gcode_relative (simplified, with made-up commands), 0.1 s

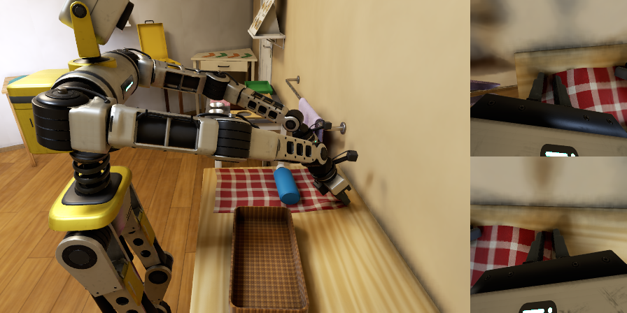R 686 -38 17, 58 14 -81, 23 -97 0, 20. L 695 135 17, 56 -23 -80, -38 -93 0, 20. Base. Camera 303 -754 553, 8 88 -47, 100 -9 -1

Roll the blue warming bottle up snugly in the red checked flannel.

T1 G91 G1 X0.2 Y2.9 Z0.0 A-0.3 B0.0 C0.4 S9.8
T2 G91 G1 X0.0 Y-3.4 Z0.0 A-0.5 B0.1 C0.0 S9.4
